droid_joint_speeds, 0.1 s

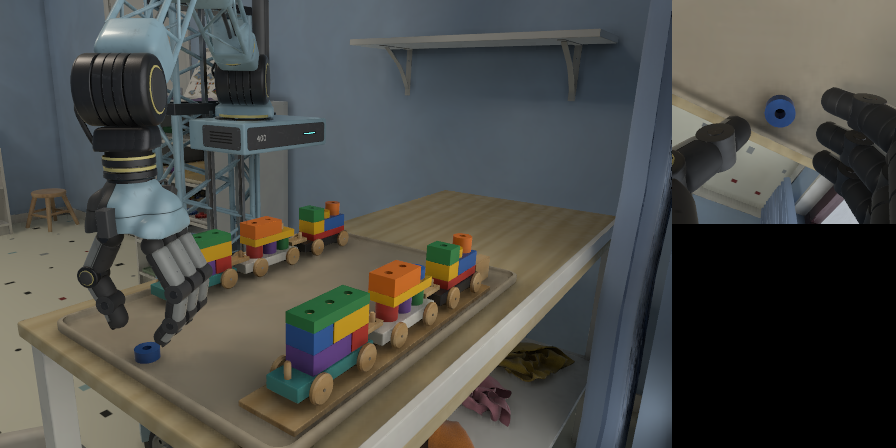R joints 56 60 1 65 0 55 -79, 559 -697 69, 2 2 -100, 92 40 2, 55, tips 0 -40 176, 30 38 178, 0 38 178, -30 38 178. Torso joints 485. Base. Camera 1096 -1063 357, -54 80 -26, 82 57 2

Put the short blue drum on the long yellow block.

[0.02, 0.03, 0.02, -0.05, 0.01, 0.04, -0.03, 0.64, 0.000, 0.000, 0.000, 0.000, 0.000, 0.000, 0.000, 0.000, 0.000, 0.000, 0.000, 0.000, -0.001, 0.000, 0.000, 0.00]
